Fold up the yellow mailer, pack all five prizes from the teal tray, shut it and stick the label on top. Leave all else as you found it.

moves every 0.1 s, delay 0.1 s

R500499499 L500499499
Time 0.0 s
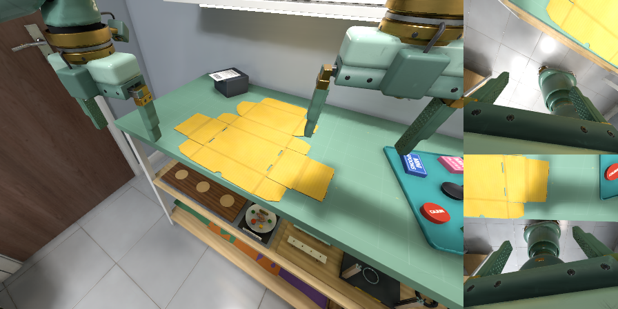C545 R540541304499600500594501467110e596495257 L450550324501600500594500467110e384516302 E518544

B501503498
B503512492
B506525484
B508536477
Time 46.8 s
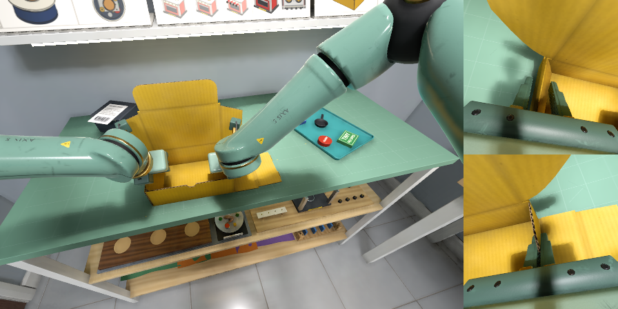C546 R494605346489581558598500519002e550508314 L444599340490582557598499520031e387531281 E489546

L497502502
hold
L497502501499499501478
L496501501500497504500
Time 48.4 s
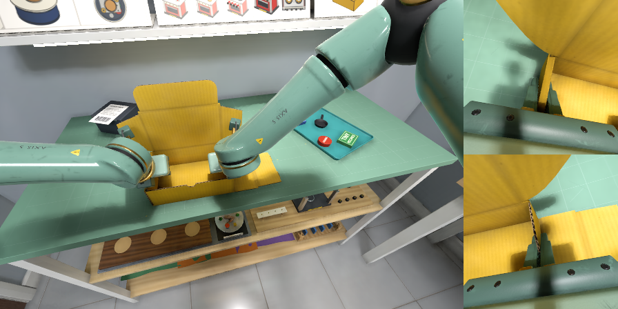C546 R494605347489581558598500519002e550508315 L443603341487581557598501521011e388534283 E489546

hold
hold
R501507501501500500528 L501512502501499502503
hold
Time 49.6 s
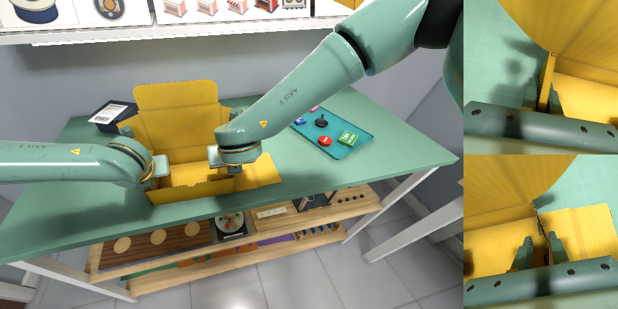C546 R495596342491586550598500518030e556502312 L443603341488582556598501520014e388533282 E489546

R533476498483500497500
R544490507483500497500e549506496 L500510502
R549499513483499497500e550520500 L500508502
R552504515483500497500e547526500 L500507502
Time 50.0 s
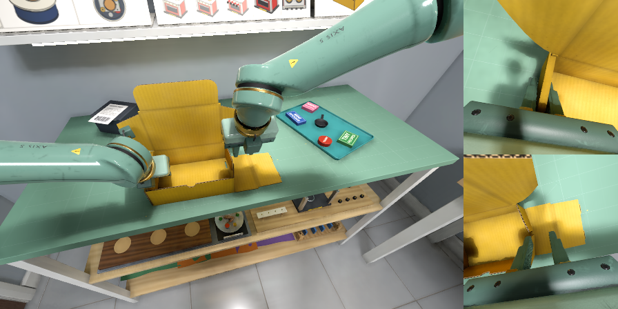C546 R507585340495595530598500518030e572497307 L443604341487582556598501520014e388534282 E489546

R552506514484500497500e538523498
R548514512486500497500e531526499
R541522510489500498500
R532527508492500498500
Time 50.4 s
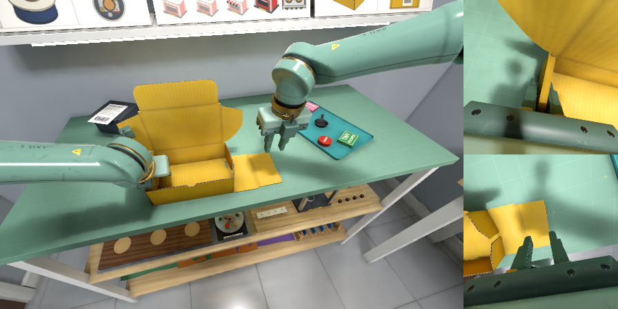C546 R529587345498600509598500519030e589508306 L443603341487581556598502520014e388533282 E489546

R522524506495500499500e511522503
R511515503e508517502
Re504506500
R500501500
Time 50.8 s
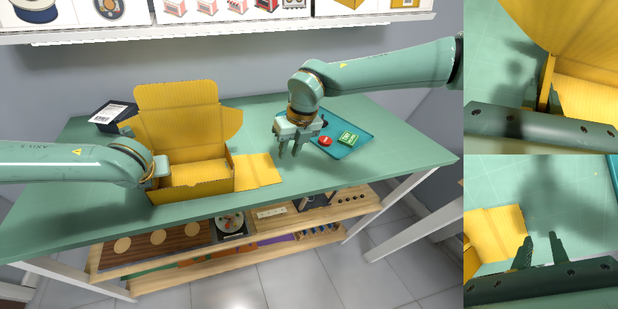C546 R539597347499600500598501519030e594516307 L443603341487581556598502521014e388533282 E489546

hold
R500503501
R500513502500501500500
R500523503500502500500
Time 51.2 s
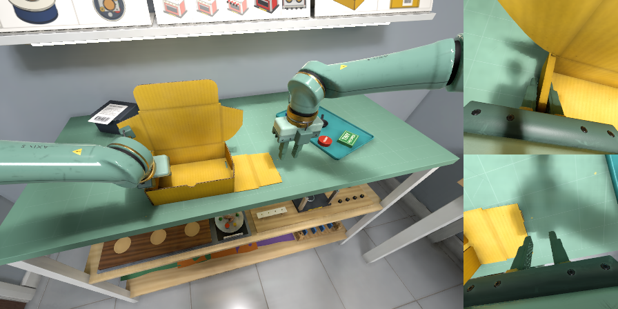C546 R539597347499600500598501519030e595517307 L443603341486581556598502521014e389533282 E489546

R500523502
R500517501
R497510500
R494506500
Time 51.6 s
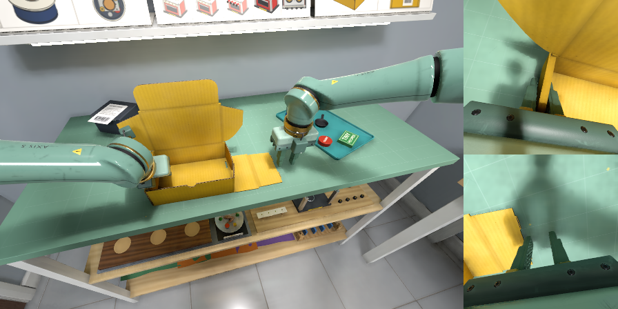C546 R539606348499600500599501517030e593522309 L443603341486582556598502521014e389533282 E489546

R493503499
R493501499
R495499499
R495498499
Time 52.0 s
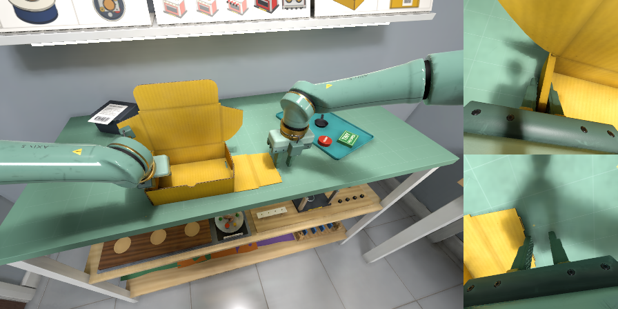C546 R537607348500600501599500517029e592522310 L443603341486581556598502521014e388533282 E489546

R495495499
R495492499
R494489499
R493486499
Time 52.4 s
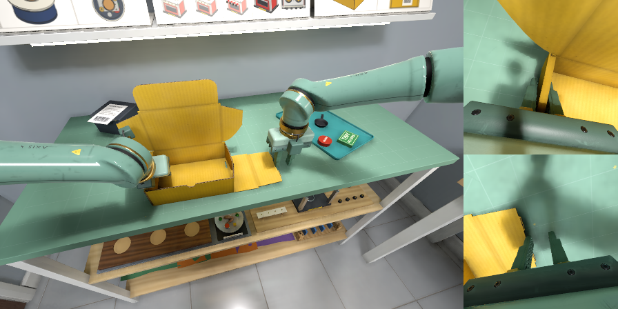C546 R537605348500600501599499517029e591521310 L443603341487581556598502521014e388533282 E489546

R492483499
R490483498
R487486498499500506500
R484490497497500512500
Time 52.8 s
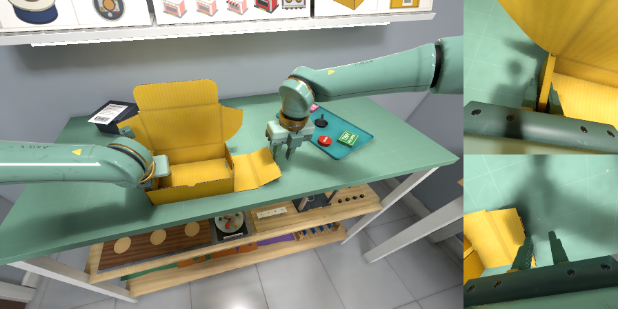C546 R535599347500600501599500517029e591517309 L443603341487581556598502521014e388533282 E489546

R481496497497500515500
R478502496497500514500
R476507496498500511500
R477507496499500507500
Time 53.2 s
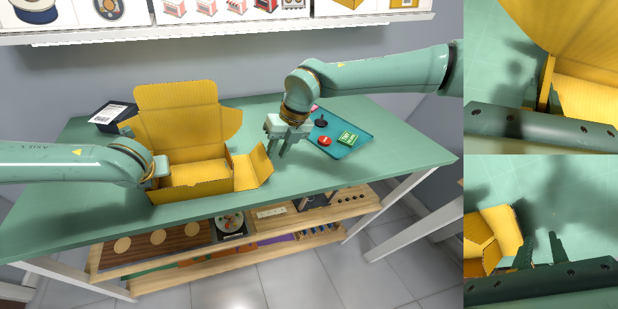C546 R528596346482598497597518517030e595521308 L443603341487581556598502521014e388534282 E489546

R480508496499500501500
R484511497500500497500
R493514499502500493500
R502516501502500490500
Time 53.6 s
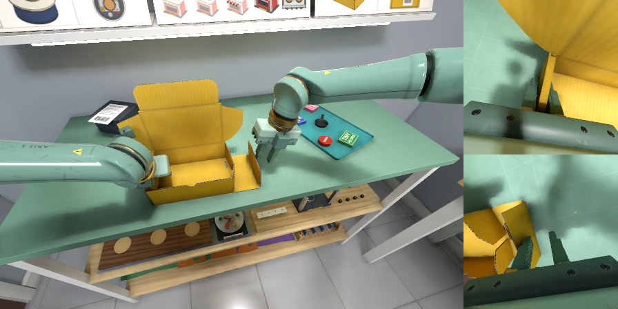C546 R519600344480598497597520517030e589523311 L443603341486582556598502521014e389533283 E489546

R506515502502500488500
R507514503502500487500
R504512502502500490500
R500509501501500495500
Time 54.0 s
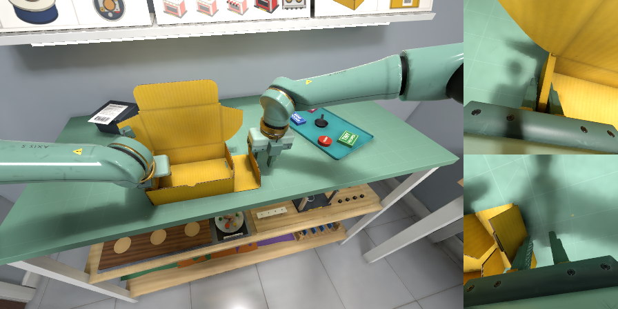C546 R521605345495600499598505517030e583522314 L443603341486582556598502521014e389533283 E489546

R497504500
R495502500
R494500500
R495498500
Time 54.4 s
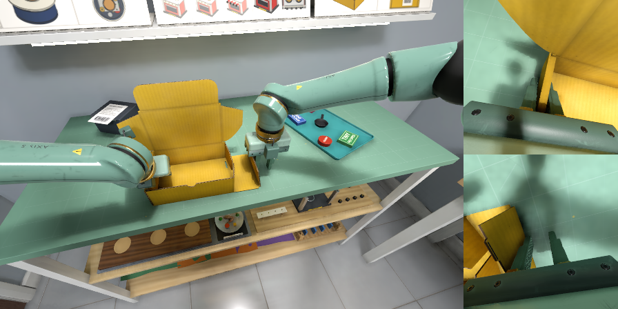C546 R520607345500600500599500517029e580522315 L443603341486581556598502521014e388533282 E489546

R495495500500499502500
R495493500500500505500
R495491499498500510500
R494489499497500515500
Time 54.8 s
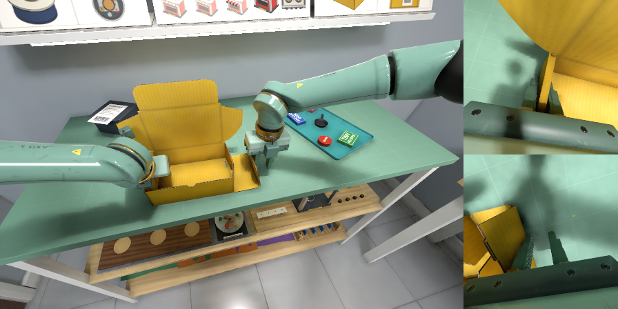C546 R520606345497600500598502517029e581522314 L443603341487581556598502521014e388533282 E489546

R491487498496500518500
R489485498496500519500
R500501501500500499500 L499500501500500500500
hold
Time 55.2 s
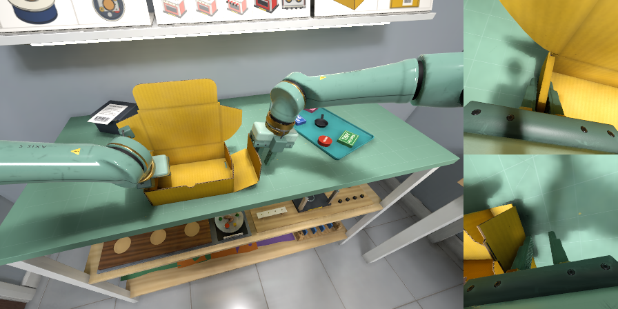C546 R518600344475597496595526516029e591525310 L443603340487582556598502521014e388533282 E489546

hold
hold
R500499499
hold
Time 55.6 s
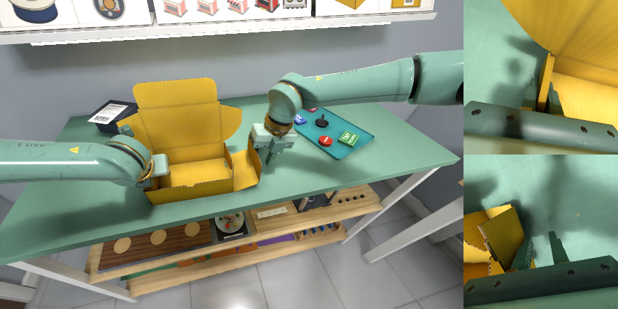C546 R519602344482598497597518517030e589524311 L443603340487582556598501520014e388533282 E489546

hold
R504494500500500503500
R510486501499500506500
R505491500
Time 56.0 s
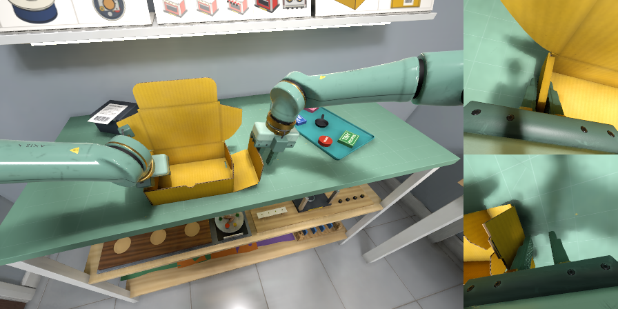C546 R521600344479598497596521517030e590524311 L443603340487582556598501520014e388533282 E489546

R493505498500500499500
R492514498501500494500
R500516500502500490500
R505515501503500488500
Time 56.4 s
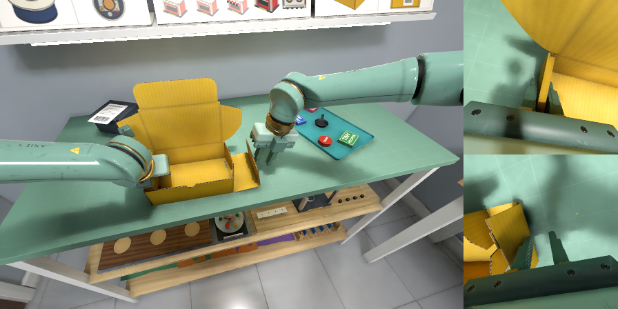C546 R520602344483598497597518517030e590524311 L443603340487582556598502520014e388533282 E489546

R506513501503500487500
R504511500502500489500
R501509500501500494500
R499506500
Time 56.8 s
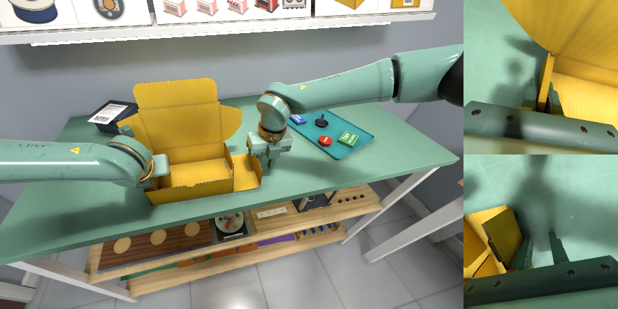C546 R522607345499600500599501517030e583523314 L443603340487582556598502520014e388533282 E489546

R497504499
R496503499
R496502499
R496499499500499501500
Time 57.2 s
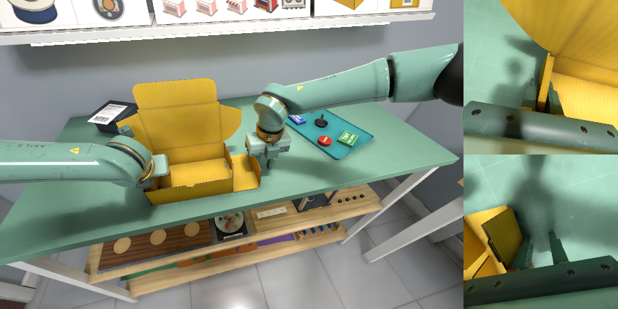C546 R521607345499600500599501517029e581523314 L443603340487582556598502520014e388533282 E489546

R496496499499499503500
R497493499498500507500
R497491499497500513500
R496489498497500517500
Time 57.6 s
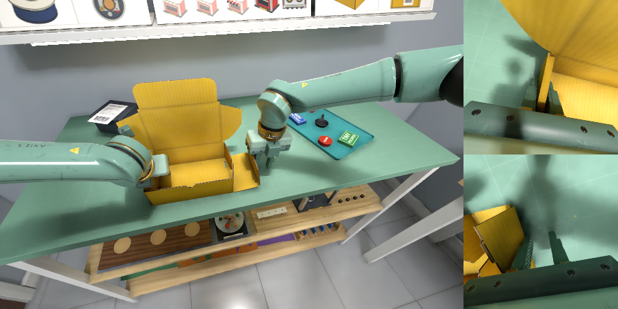C546 R520605344492600499598508517030e583523314 L443603340487582556598501520014e388533282 E489546

R493486498497500518500
R491484497496500517500
R489485497496500517500
R492489499498500512500
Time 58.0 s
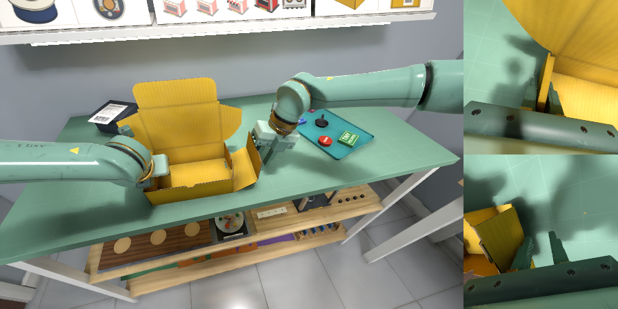C546 R517599344467594494593534516030e594527309 L443603340487582556598501520014e388533282 E489546

R497495500
R499498499500500501500
hold
hold
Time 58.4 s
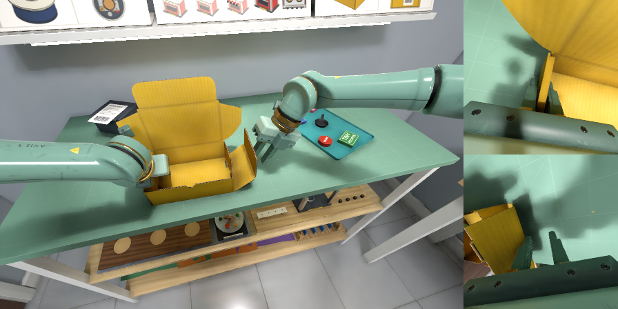C546 R516597343460591493590541516030e597529308 L443603340487582556598501520014e388533282 E489546

R494494499500500501500
R489487498500500502500
R485483497
R483484496
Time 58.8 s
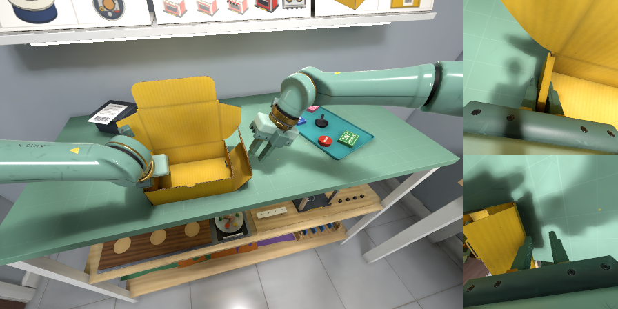C546 R513594343459591493589542516030e596528308 L443603340487582556598501520014e388533282 E489546

R481488496
R480492496e486494506
R479495496e483494507
R479498496
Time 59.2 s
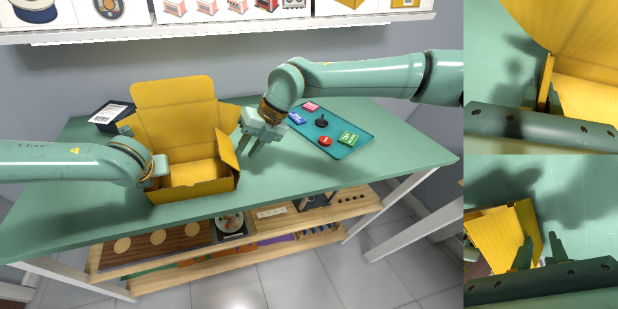C546 R504589342459591493589542516030e591526311 L443603340487582556598501520014e388533282 E489546

R481502496
R482504496
R481506495
R482508494500499501500
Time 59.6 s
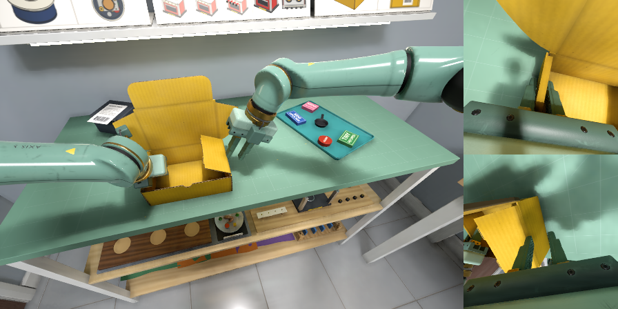C546 R498590341460591494590541515027e585525313 L441603340488582556598501520017e387533281 E489546

R485510495502499498500
R487512496505499495500
R488517498510499493500 L508502500500499501506
R487522500514500491500
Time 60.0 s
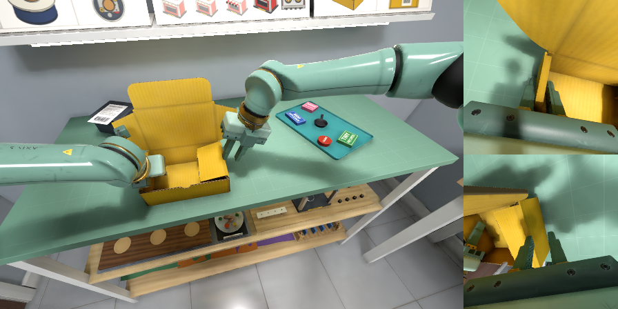C546 R496591341465594499592534517027e581524315 L440603341488582556598501519018e386534281 E489546

R486527504516501489500
R498502503499500500500 L499502503500500500500
R499503503493499504500 L499502504
R497504504498500502497
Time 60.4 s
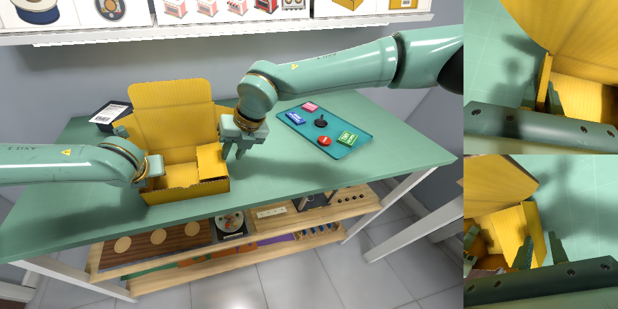C546 R496590342470595507594529519030e579519314 L440603340488582556598501519015e385533279 E489546

R498504498
hold
hold
hold
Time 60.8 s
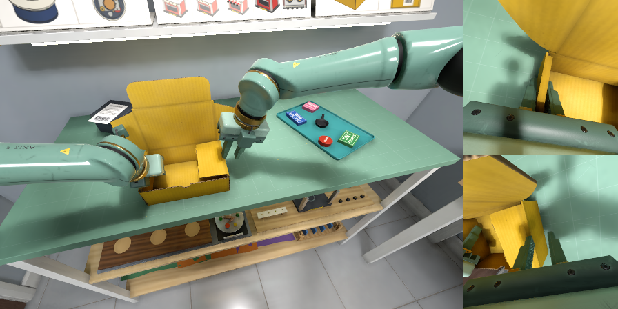C546 R496590342470595508594528519026e579519314 L440603341488582556598501519015e386534280 E489546

hold
hold
hold
hold
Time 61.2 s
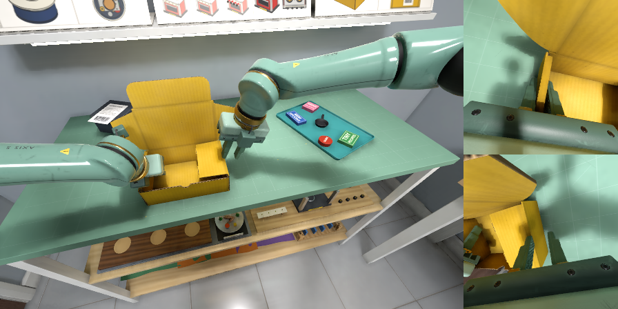C546 R496590342470595508594528519026e579519314 L440603341488582556598501519015e386534280 E489546

hold
hold
hold
hold
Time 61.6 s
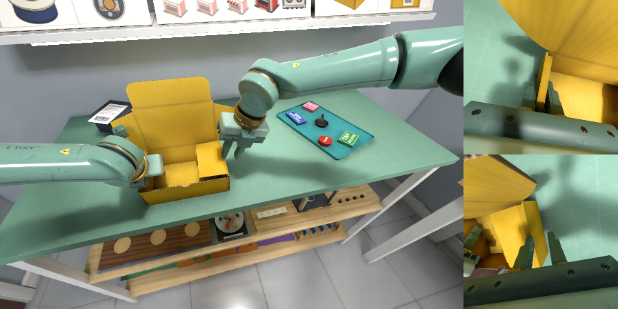C546 R496590342470595508594528519026e579519314 L440603341488582556598501519015e386534280 E489546

R500504499500500500504 L503504500
R500504499498499500500 L503506500
R499502497492497502500 L503508500
R498500496486497504500 L503510500
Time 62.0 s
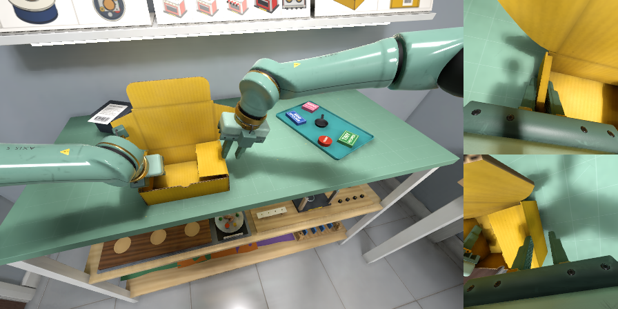C546 R496590342470595506594529519029e579519314 L440603341489582556598501519015e385534280 E489546

R495499497488497507500
R491499498494499508500
R488501497498500507500
R489505498499500504500
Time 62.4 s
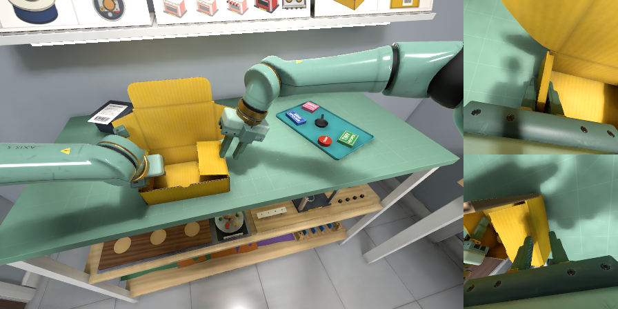C546 R494590341461592493590540517029e580524315 L440604341489583555598500519015e385534280 E489546

R489508498 L501508501502499501510
R491510499500500500500
R494511499503500497500
R497512501506500493500 L501508501502499501490
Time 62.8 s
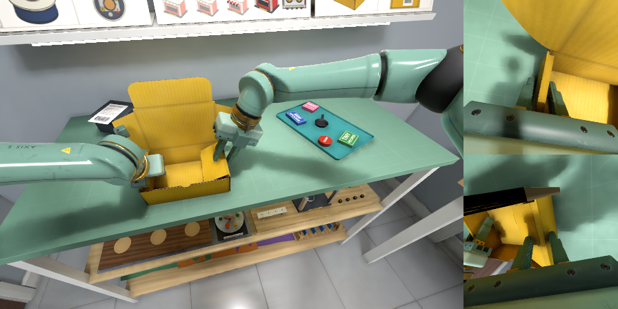C546 R490592340459591493589542517030e578526316 L440604341489583555598500519025e386534280 E489546

R498513503510501491500
R497515505514501490500
R497513507516502489500
R497512509516502490500
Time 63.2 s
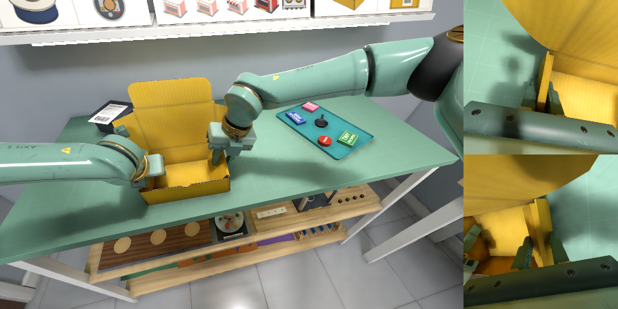C546 R489597341472596509594525521031e572522317 L440604341490583555598500519015e385534280 E489546

R498509509514502492500
R498506508511502495500
R499505507509501497500
R500504508510501497500
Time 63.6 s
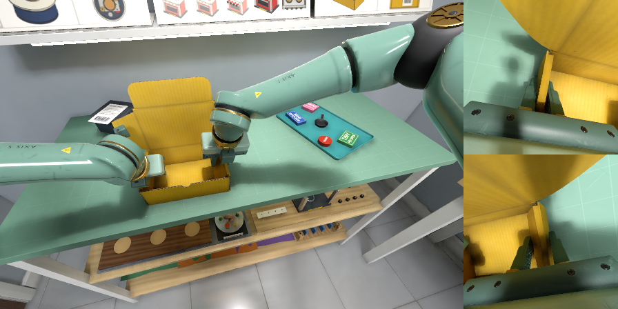C546 R488600344484594529597510522030e562517317 L440604341489583555598500519015e386534280 E489546

R502503510513503496500
R503502512516503496500
R503503513517503498500 L500508501
R502502511515501501500
